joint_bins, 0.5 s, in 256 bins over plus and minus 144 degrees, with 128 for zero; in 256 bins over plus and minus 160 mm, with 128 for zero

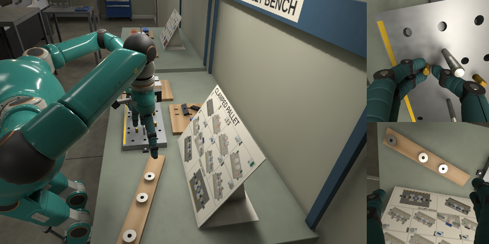R joints 120 110 -68 111 117 -111 -56, 361 -409 260, 0 0 -100, 0 100 0, 126, tips 0 -75 146, 12 74 147, -12 74 147. L joints 111 55 -80 111 -84 84 55, 445 84 49, 0 1 -100, 90 -43 0, 7, tips 0 14 146, 12 -12 147, -12 -8 147. Torso joints 416. Base. Camera 235 -921 663, 35 75 -56, 92 -40 3

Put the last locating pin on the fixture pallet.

128 128 128 128 128 128 128 255 128 128 128 128 128 128 128 128 128 128 128 128 128 128 128 128 62 128 134 128 128 120 128 128 118 128 128 128 128 128
